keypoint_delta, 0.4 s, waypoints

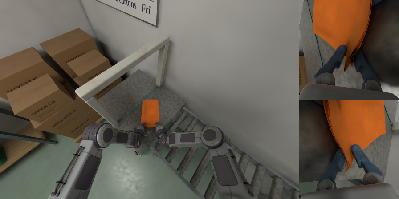R 51 755 209, -24 62 74, 0 -77 64, 9. L -45 756 209, 24 62 74, 0 77 -64, 9. Base. Head 0 60. Camera 1558, 0 87 50, 100 0 0

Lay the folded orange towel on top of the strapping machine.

R500500497500505497500494505 L500500497500504496500494504 B500500500 E500500
